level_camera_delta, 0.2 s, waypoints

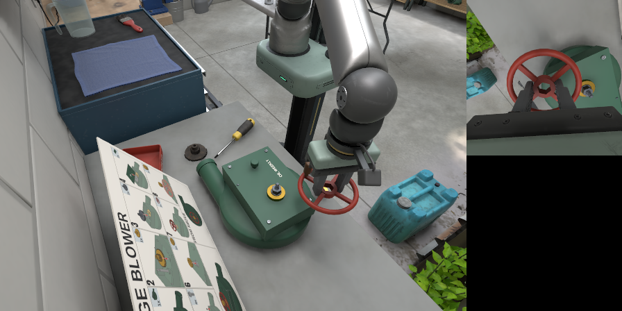R 186 451 318, 1 100 0, -99 1 -14, 36. Camera 629, -1 74 67, 100 2 0

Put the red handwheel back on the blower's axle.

R452491515501524501465
